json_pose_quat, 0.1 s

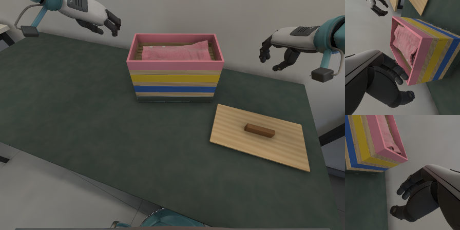R 559 -292 207, 34 -18 -92, 81 56 19, 26, tips 15 26 124, 21 67 125, 4 68 125. L 658 206 249, 64 0 -77, 0 100 0, 26, tips 15 -26 124, 21 -67 125, 4 -67 125. Base. Head 0 55. Camera 183 0 470, 57 0 -82, 0 -100 0
{"right": {"position": [0.559, -0.292, 0.207], "rotation": [0.194, 0.471, 0.860, 0.002], "gripper": 0.026, "thumb": [0.015, 0.026, 0.124], "index": [0.021, 0.067, 0.125], "middle": [0.004, 0.068, 0.125]}, "left": {"position": [0.658, 0.206, 0.249], "rotation": [0.342, 0.001, 0.940, 0.001], "gripper": 0.026, "thumb": [0.015, -0.026, 0.124], "index": [0.021, -0.067, 0.125], "middle": [0.004, -0.067, 0.125]}, "base": [0.000, 0.000, 0.000], "head": [0.001, 0.958]}

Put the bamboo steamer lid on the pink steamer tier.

{"right": {"position": [0.544, -0.301, 0.195], "rotation": [0.166, 0.533, 0.830, -0.001], "gripper": 0.027, "index": [0.021, 0.068, 0.125], "middle": [0.004, 0.067, 0.125]}, "left": {"position": [0.658, 0.212, 0.250], "middle": [0.005, -0.067, 0.125]}}
